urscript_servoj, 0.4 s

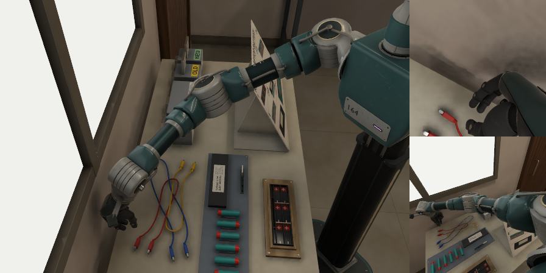R joints 63 25 -65 52 -135 83 -112, 669 -219 70, -30 18 -94, 64 -69 -34, 17, tips 15 31 125, 24 63 126, 6 63 125, -10 40 66, -21 39 60. Torso joints 740. Base. Camera 825 388 1012, -39 -58 -71, -83 55 1
servoj([1.1070, 0.4437, -1.1279, 0.9052, -2.3504, 1.4548, -1.9489])
rq_move(210)
set_thumb([0.015, 0.031, 0.125])
set_index([0.024, 0.063, 0.126])
set_middle([0.006, 0.063, 0.125])
set_ring([-0.010, 0.040, 0.066])
set_little([-0.021, 0.039, 0.060])
set_torso([0.740])
set_base([0.000, 0.000, 0.0000])

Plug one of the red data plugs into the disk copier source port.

servoj([1.0832, 0.4243, -1.1373, 0.8706, -2.3591, 1.4180, -1.9279])
set_index([0.024, 0.062, 0.126])
set_middle([0.006, 0.063, 0.126])
set_ring([-0.010, 0.041, 0.066])
set_base([0.000, 0.000, 0.0001])
